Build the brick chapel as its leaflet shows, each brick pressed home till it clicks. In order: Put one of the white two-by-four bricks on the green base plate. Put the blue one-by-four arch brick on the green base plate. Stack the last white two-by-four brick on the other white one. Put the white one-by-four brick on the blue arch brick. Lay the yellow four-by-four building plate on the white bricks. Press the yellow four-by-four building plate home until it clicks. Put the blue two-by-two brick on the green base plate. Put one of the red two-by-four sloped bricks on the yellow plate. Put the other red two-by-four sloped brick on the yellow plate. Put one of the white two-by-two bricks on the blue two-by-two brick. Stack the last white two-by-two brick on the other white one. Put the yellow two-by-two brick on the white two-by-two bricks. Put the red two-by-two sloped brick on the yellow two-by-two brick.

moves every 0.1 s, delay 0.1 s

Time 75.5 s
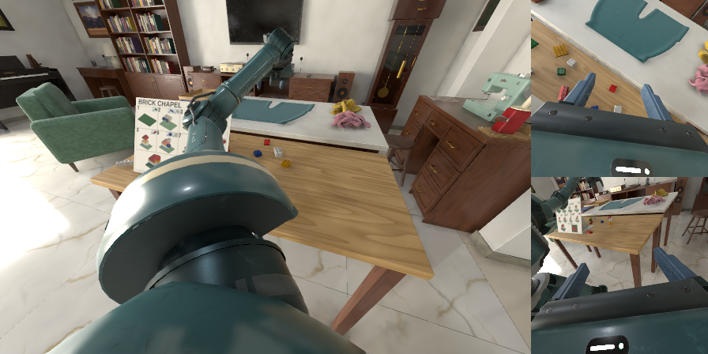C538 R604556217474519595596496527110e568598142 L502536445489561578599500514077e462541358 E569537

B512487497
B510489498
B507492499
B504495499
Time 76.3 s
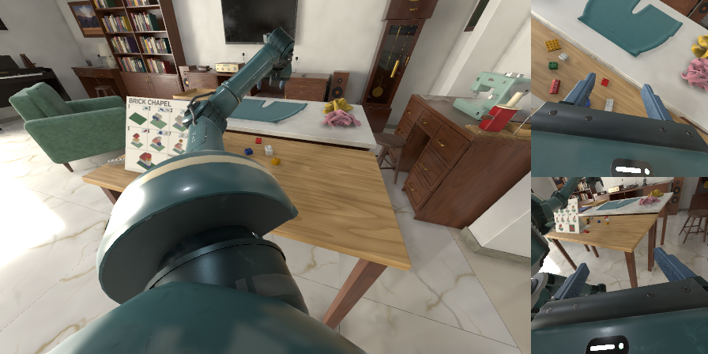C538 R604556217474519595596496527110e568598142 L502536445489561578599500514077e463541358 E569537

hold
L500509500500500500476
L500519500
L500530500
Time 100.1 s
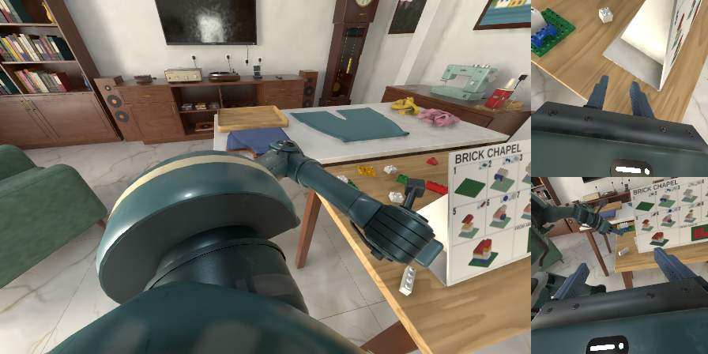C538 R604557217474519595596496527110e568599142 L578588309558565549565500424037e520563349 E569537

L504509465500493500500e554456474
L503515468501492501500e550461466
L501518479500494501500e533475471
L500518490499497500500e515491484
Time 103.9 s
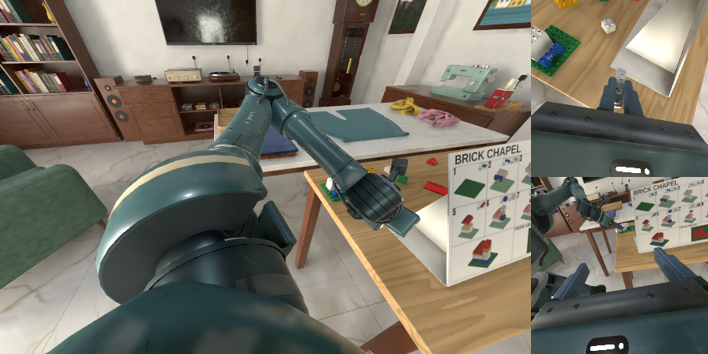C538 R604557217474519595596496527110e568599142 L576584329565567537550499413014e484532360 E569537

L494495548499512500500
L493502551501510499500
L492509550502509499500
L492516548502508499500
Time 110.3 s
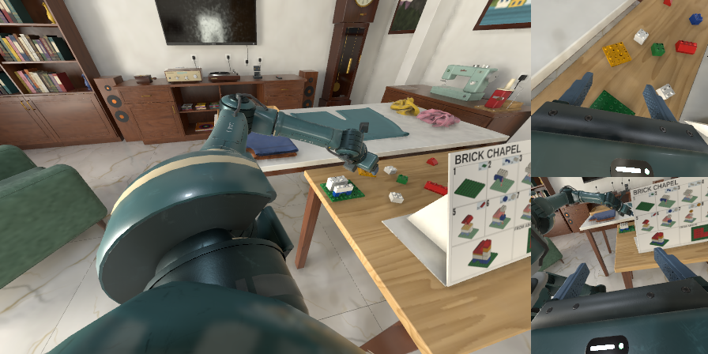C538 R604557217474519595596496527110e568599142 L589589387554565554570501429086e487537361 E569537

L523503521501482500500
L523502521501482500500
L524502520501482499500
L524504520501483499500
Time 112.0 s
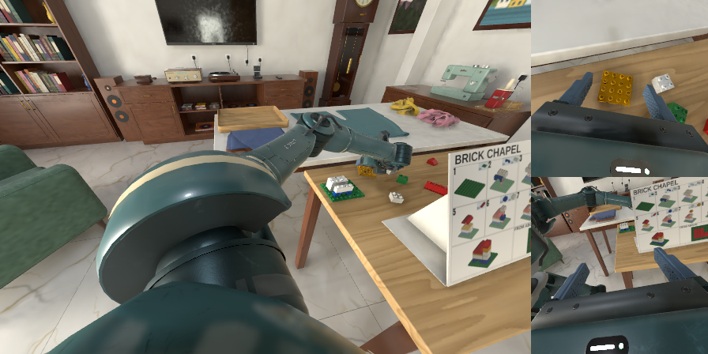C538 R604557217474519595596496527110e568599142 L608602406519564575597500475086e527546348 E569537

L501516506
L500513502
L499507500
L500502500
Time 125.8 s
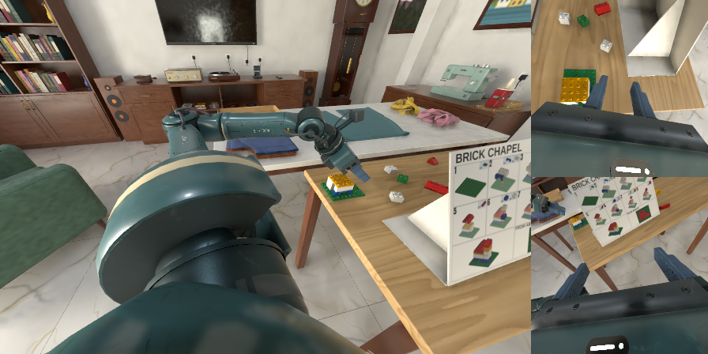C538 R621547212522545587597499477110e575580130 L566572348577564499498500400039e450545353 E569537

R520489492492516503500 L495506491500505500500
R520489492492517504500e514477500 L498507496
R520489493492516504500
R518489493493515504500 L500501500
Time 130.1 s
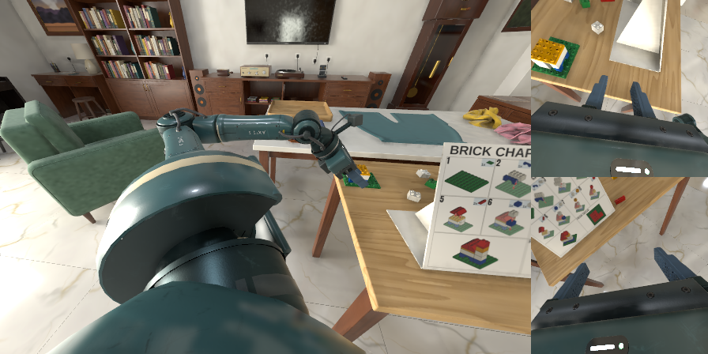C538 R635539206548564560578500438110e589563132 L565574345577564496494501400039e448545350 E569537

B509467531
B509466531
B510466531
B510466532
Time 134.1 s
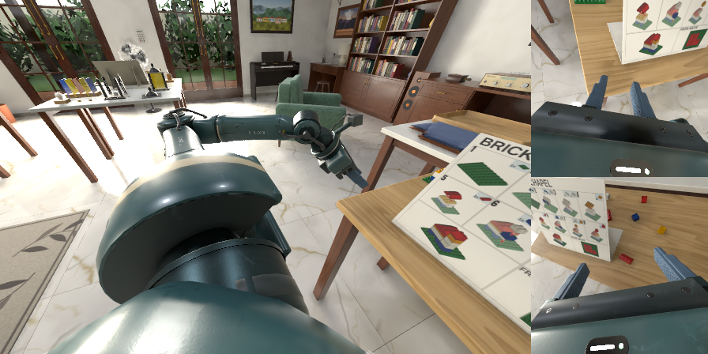C538 R635539206548564560578500438110e589563132 L565574345577564496494501400039e448545350 E569537

B509467530
B509467530
B509468530
B508468529
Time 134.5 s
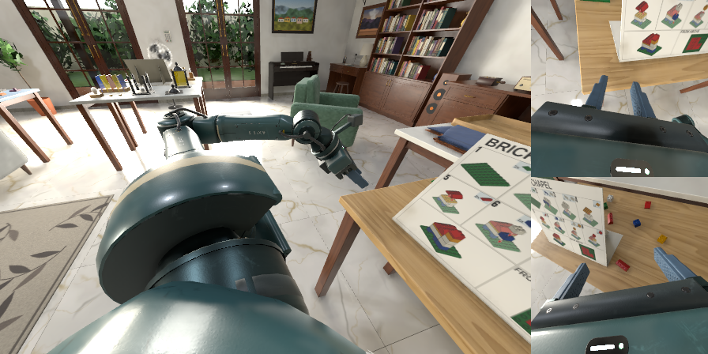C538 R635539206548564560578500438110e588563131 L565574345577564496494500400039e448545350 E569537

B508469528
B508470528
B508472527
B508472526
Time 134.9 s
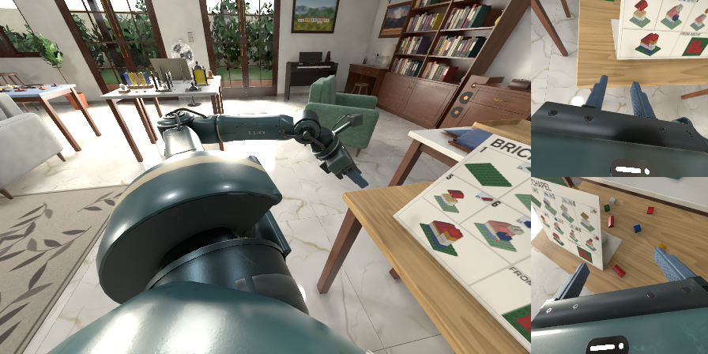C538 R635539206548564560578500438110e588563132 L565574345577564496494501400039e448545350 E569537

B507473524
B507474524
B507475523
B506476522
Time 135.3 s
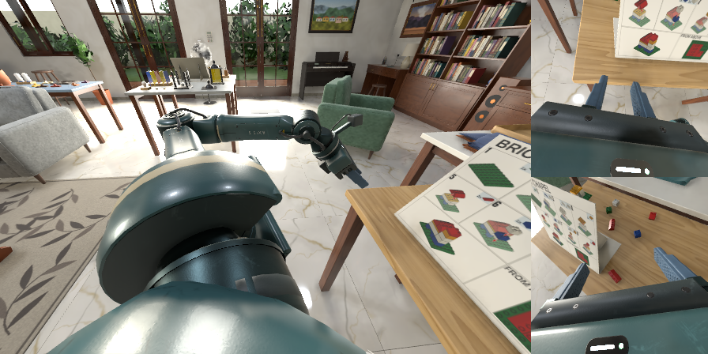C538 R635539206548564560578500438110e588563132 L565574345577564496494501400039e448545351 E569537

B506477521
B506477521
B506478520
B505480518
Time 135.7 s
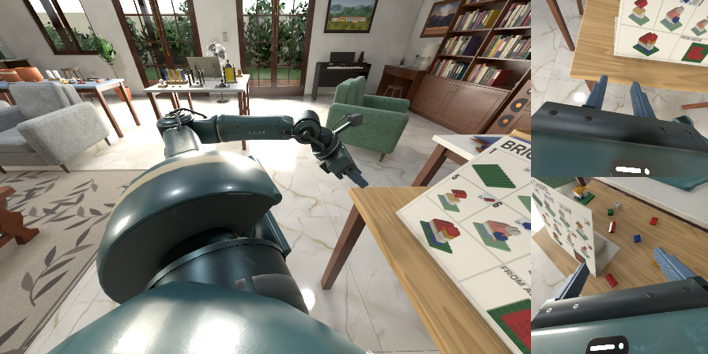C538 R635539206548564560578500438110e588563132 L565574345577564496494500400039e448545351 E569537

B505481517
B505482517
B504483516
B504485514
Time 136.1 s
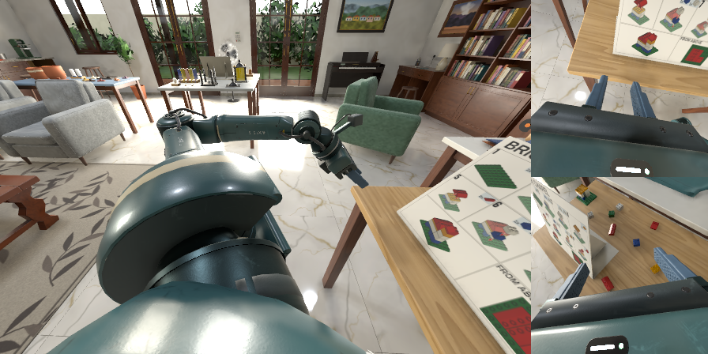C538 R635539206548564560578500438110e587563132 L565574345577564496494501400039e448545351 E569537

B504486513
B504486513
B503487512
B502489510
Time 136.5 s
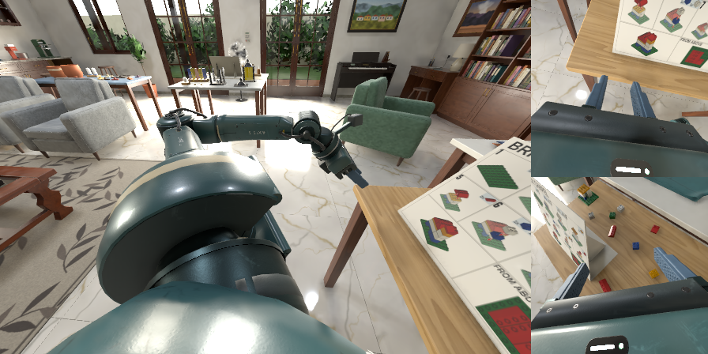C538 R635539206548564560578500438110e587563132 L565574345577564496494500400039e448545351 E569537

B502491509
B502491508
B502492507
B502493506
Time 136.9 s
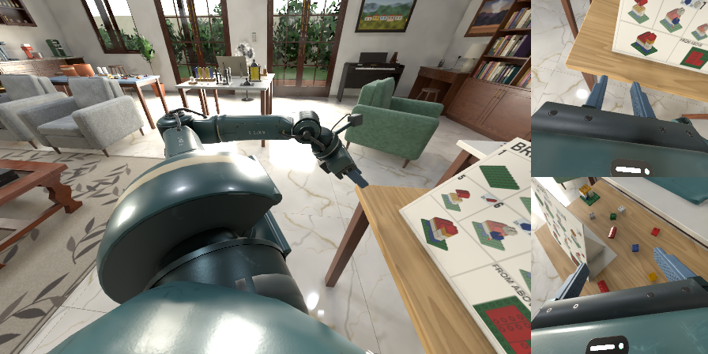C538 R635539206548564560578500438110e587563132 L565574345577564496494500400039e448545352 E569537

B502495505
B501496503
B500497502
hold
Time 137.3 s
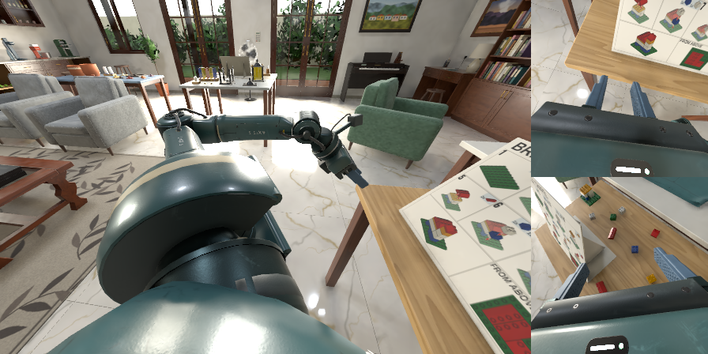C538 R635539206548564560578500438110e586563132 L565574345577564496494500400039e448545352 E569537

hold
hold
E496500
E479500
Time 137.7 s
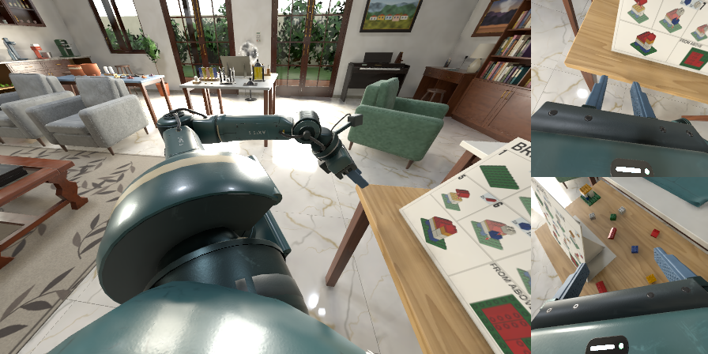C538 R635539207548564560578500438110e586563132 L565574345577564496494501400039e448545352 E569537

E451500
E418500
E389500
E366500
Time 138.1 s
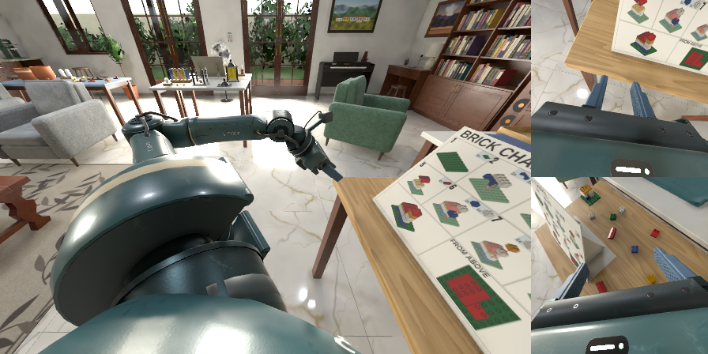C538 R637539239532564570591500458110e606563155 L536574357576564514517501402039e421545337 E555537

E353500
E349500
E357500
E374500
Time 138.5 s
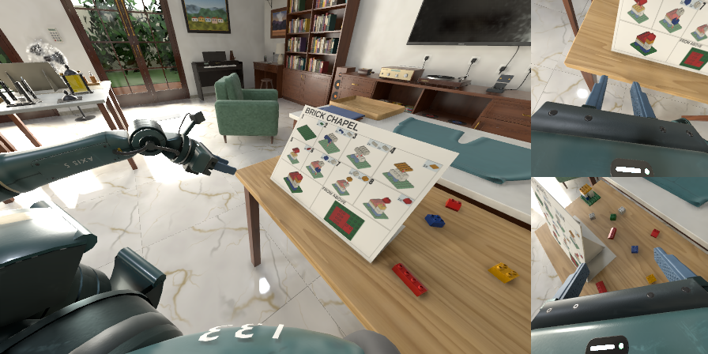C538 R604539318484564575598500520110e629563232 L452574353553564556573501431039e372545268 E519537

E401500
E433500
hold
hold
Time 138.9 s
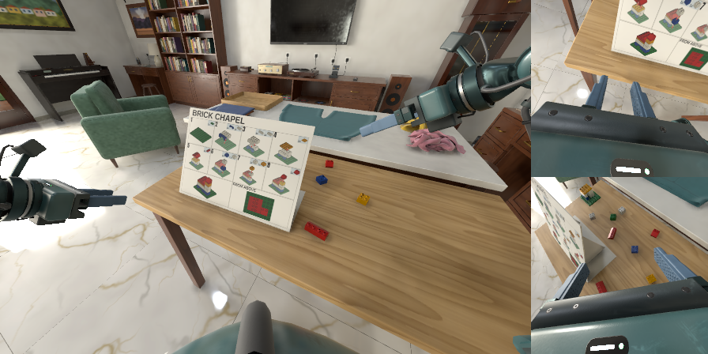C538 R558539352455564562581500558110e617563284 L406574322525564573594501467039e367545212 E495537

hold
hold
hold
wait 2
R500501503498501498460
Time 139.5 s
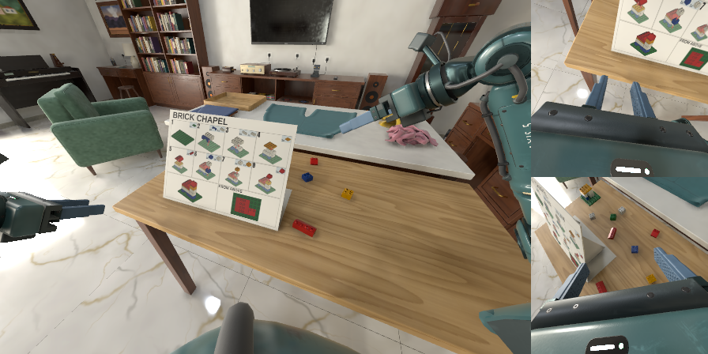C538 R554539354453564561579500561110e615563288 L403574319523564573595501470039e367545208 E493537

R501505508495502496460
R501514519492502495460
R502524529491502493460
R505529536490503492467
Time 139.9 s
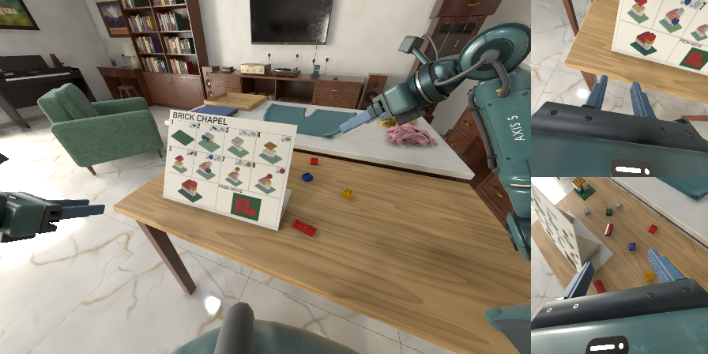C538 R555544360459572556581500559082e610561294 L403574319523564573595501470039e367545208 E493537

R508530539490504493500
R510529541490504493500
R511528542490504493500
R512527541490504493500
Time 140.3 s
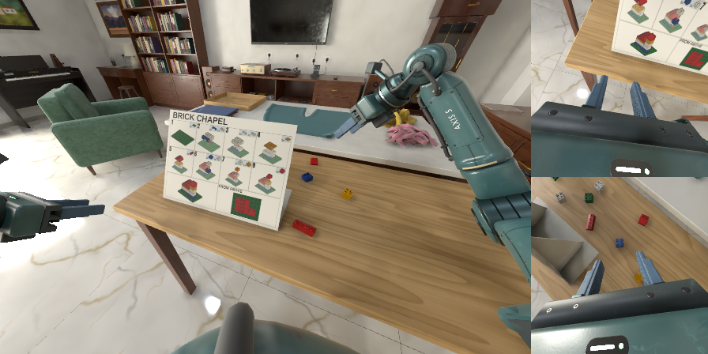C538 R558556377470584545584500555054e601558303 L403574319523564573595501470039e367545208 E493537

R512526540490504494500
R506523537490505494500
R500520532490505493500
R491514520490503493500
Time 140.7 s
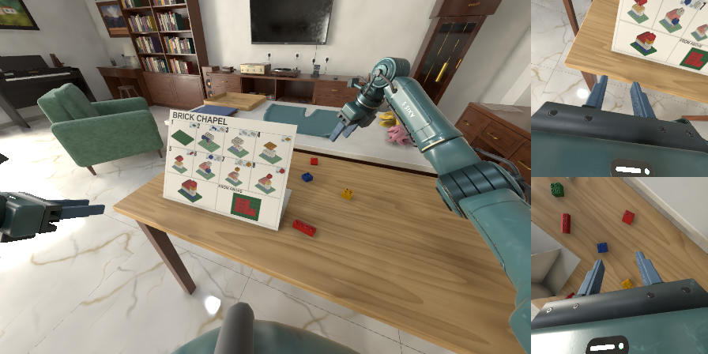C538 R561568394481593532587501549054e585549313 L403574319523564573595501470039e367545208 E493537

R480508508491503494500
R472506498492503495500
R467509490492502495500
R471521488493501496500
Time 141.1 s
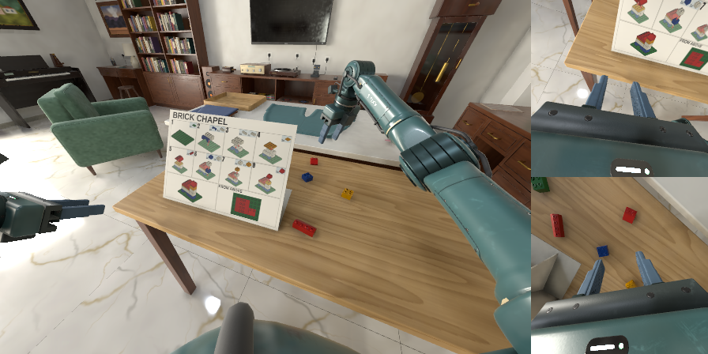C538 R552572396490598518589500545054e571544317 L403574319523564573595501470039e368545208 E493537

R476535490495501497500
R485544494496501498500
R492544496497500499500
R496538497
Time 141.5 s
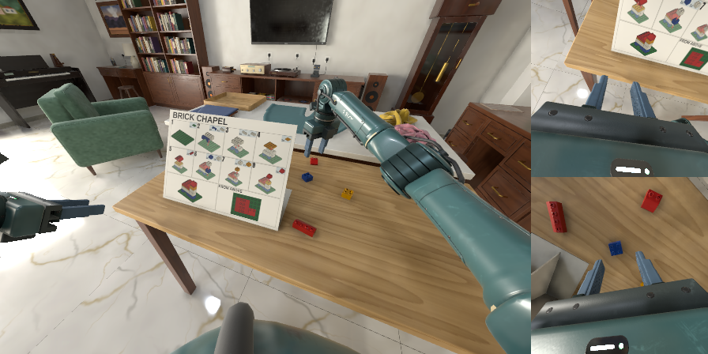C538 R543588392495599511590500544054e568553317 L403574319523564573595500470039e367545208 E493537

R499527499499500500500
R500515500
R500505500
hold
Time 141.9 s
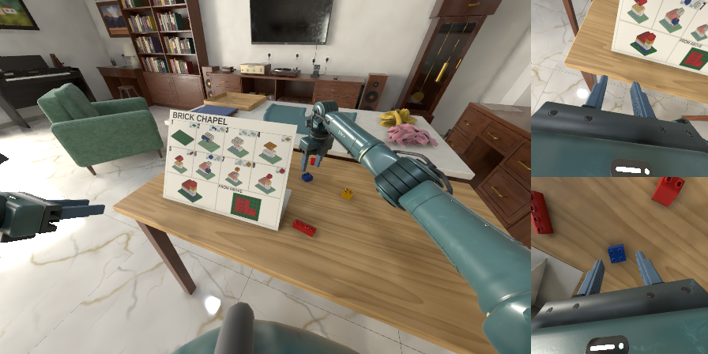C538 R542598392495599509590500544054e568556316 L403574319523564573595500470039e367545208 E493537

hold
R499505499
R498512498
R498518498e498513498
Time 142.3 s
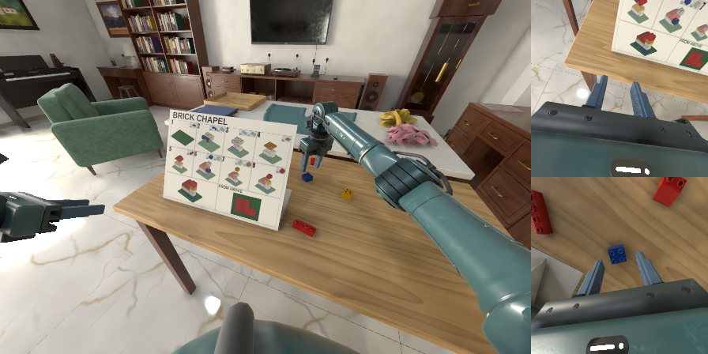C538 R542599392495599509590500544054e568558316 L403574319523564573595501470039e367545208 E493537

R498519498
R498518499
R499514500
R499508499
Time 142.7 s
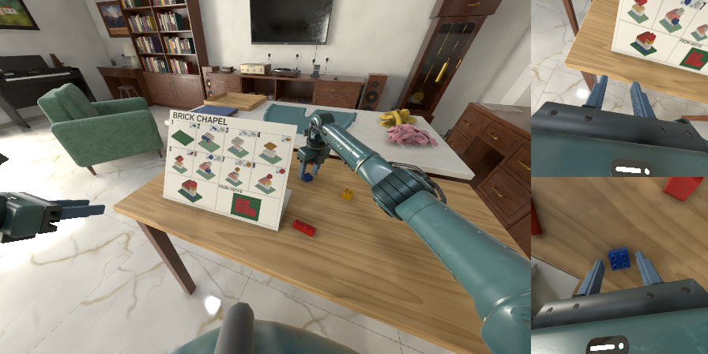C538 R541607391495599509590500544054e567562315 L403574319523564573595501470039e367545208 E493537

hold
hold
R500500501500501500465
hold
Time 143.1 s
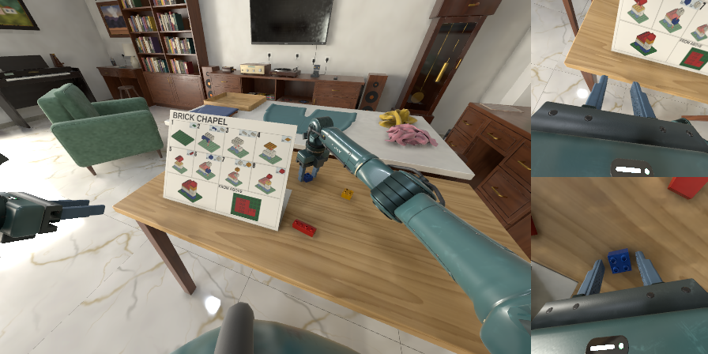C538 R541609391495599509590500544054e568563315 L403574319523564573595501470039e367545208 E493537

R500500500
hold
hold
hold
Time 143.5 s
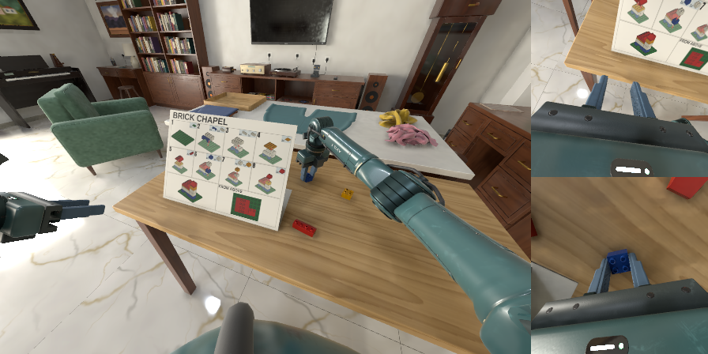C538 R541609391495599510590500543031e568563315 L403574319523564573595501470039e367545208 E493537

hold
hold
R500491500 L509498502500502500534
R500483500 L521496505500504500500
R502482502502499501500 L533496509500505500500
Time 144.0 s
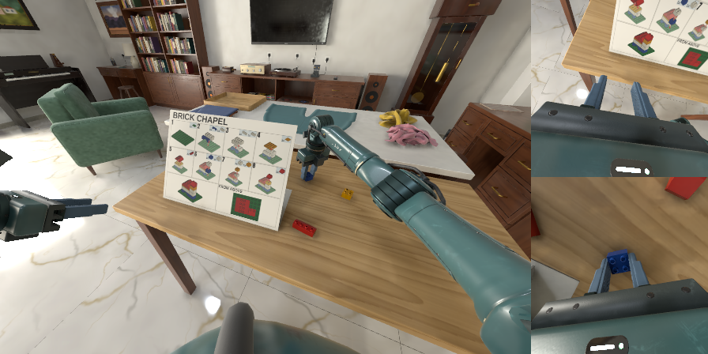C538 R541605391495599510590500543030e568561315 L407573320525564573594501467051e367545211 E493537

R507486506504498502500 L543497511500506500500
R519488513507498504500 L550497512500507500500
R529487520509497505500 L553498512500506500500
R534485519510496505500 L554499510500506500500
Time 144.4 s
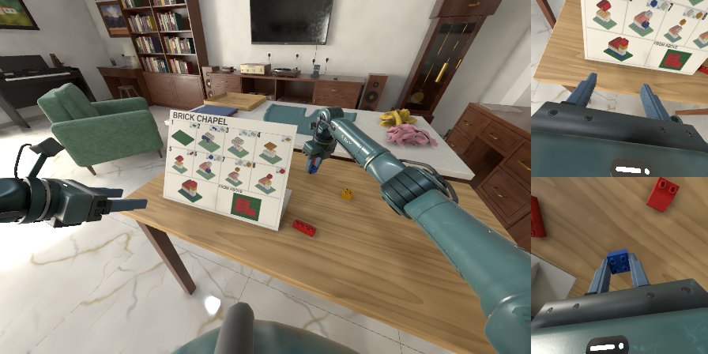C538 R549599396490598519588500547030e574560315 L428572326531564570591501458073e365542228 E493537

R532480514511496505500 L554500506500505500500
R523471499511497506500 L553501502501504500500e509492547
R514463484510497507500 L553503499501503500500e514490549
R506459474509497506500 L553504495500502500500
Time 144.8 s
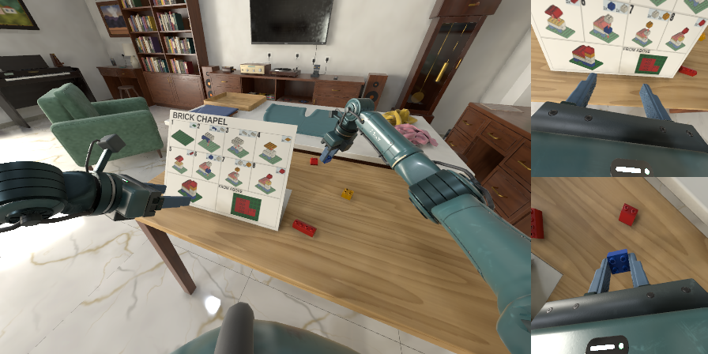C538 R559586397480592534586500551030e589561309 L452573328536564568588502453073e369538250 E493537

R499459468508498505500 L553505492500502499500
R494460465507498505500 L552506489
R493461464506498505500e521503484 L551507487e534499552
R493461464506498506500 L551507487501500500500e542500552
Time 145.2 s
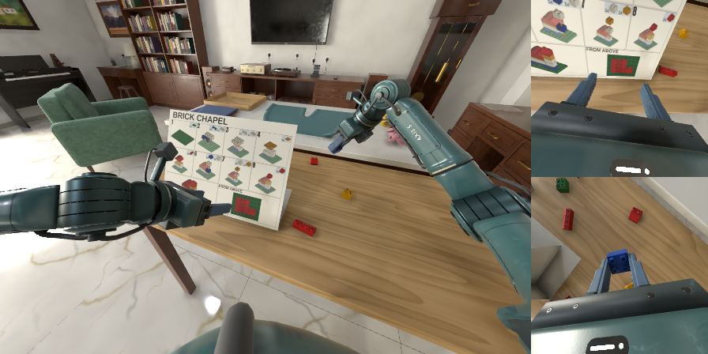C538 R558568382472585545584499554030e602563301 L475575323537563568587501451073e381538273 E493537

R493461464507498506500 L551507487e549503550
R494461464507498506500 L551507489e554505545
R494461463508497507500 L552507493e556503539
R494463464509496507500 L553508498500501500500e557504532
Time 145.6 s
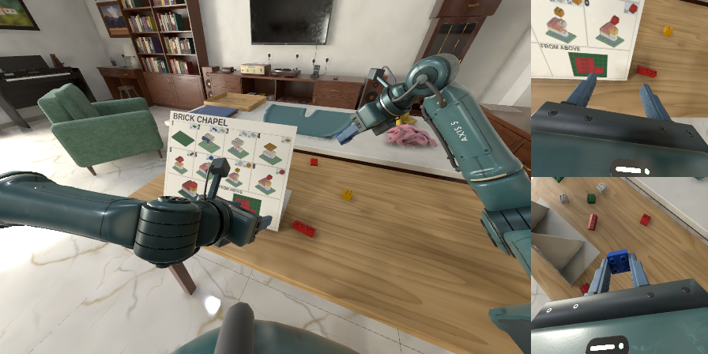C538 R556551365463576553582500557030e610562294 L498578319537563568587501451073e404539293 E493537

R495466467509497507500e516496484 L553508504500502500500e553506525
R497474476508497507500e514496484 L550508513500503499500e544508517
R497484485506497506500 L545512521500504498500e535510511
R498494494503499503500 L535522522500504498500
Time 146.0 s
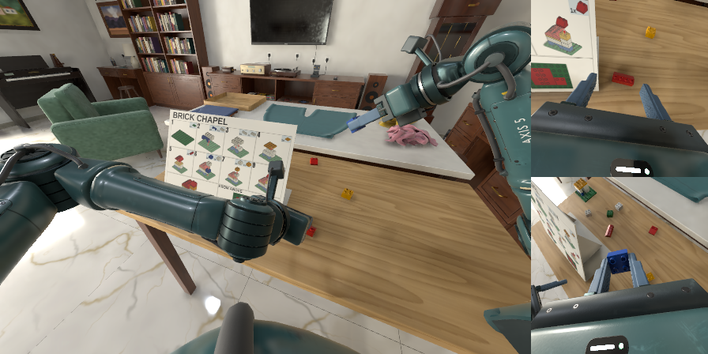C538 R554540354454565560580500561030e615561288 L520583325540562567585500448073e425542302 E493537

L525530517500504499500
L513530509
L504524504501502500500
L500514501
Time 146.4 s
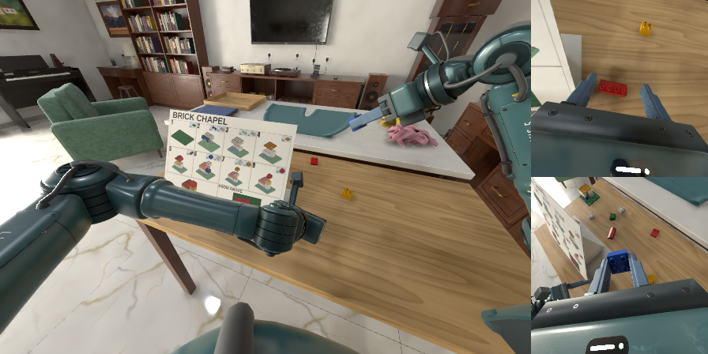C538 R554539354454564561580500560030e616561288 L527594330543562566583500445073e430551302 E493537

hold
hold
hold
L501505505
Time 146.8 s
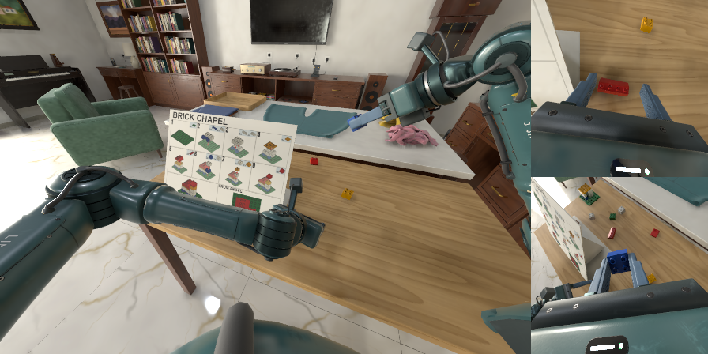C538 R554539354454564561580500560030e616561288 L527596330544562566583500444073e430551302 E493537

L503510509
L504516510499499500500e505506500
L503520509e505507500
L502519506
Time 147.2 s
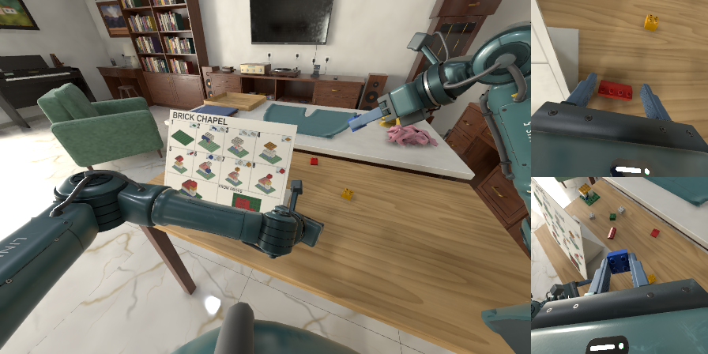C538 R554539354454564561580500560030e616561288 L529602334543562565584500445073e432554302 E493537

L500515503
L500508500
hold
L500500500
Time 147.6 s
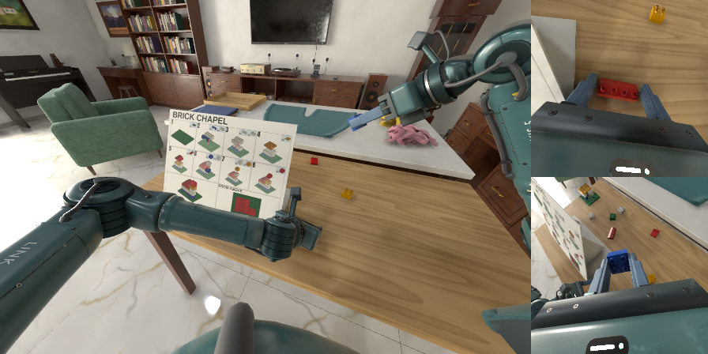C538 R554539354454564561580500560030e616561288 L529606335543562566584500445073e432557302 E493537

L500500500500500500477
hold
hold
hold
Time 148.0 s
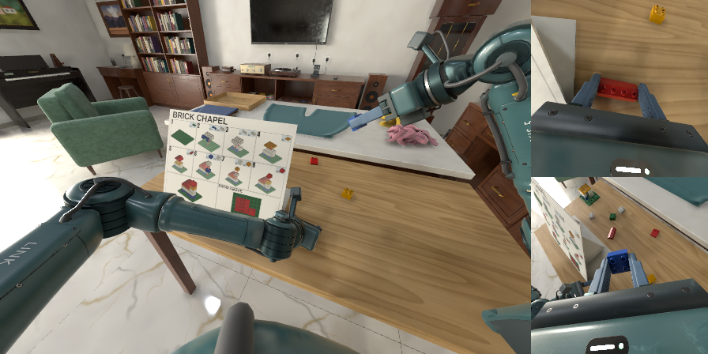C538 R554539354454564561580500560030e616561288 L529606335543562566584500445062e432557302 E493537

hold
hold
L500490501
L500481499
L499479493
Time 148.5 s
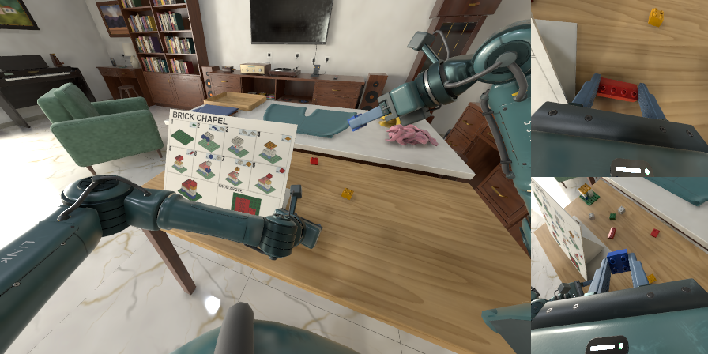C538 R554539354454564561580500560030e616561288 L529602335543562565584500445062e432555302 E493537

L498481485501499500500
L498485472501499499500e500493501
L495491462501499499500e503499500
L484492467e491498499
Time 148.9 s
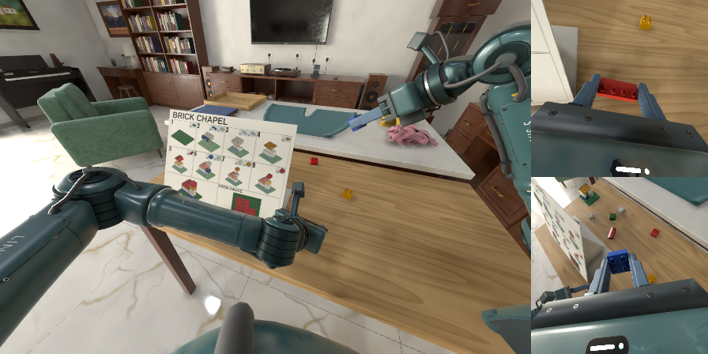C538 R554539354454564561580500560030e616561288 L528596323543561567584500446062e432552302 E493537

L471491478501498500500e479495497
L459488491501497500500e464492493
L451486500500496500500e452488488
L447486508499496500500e446486481
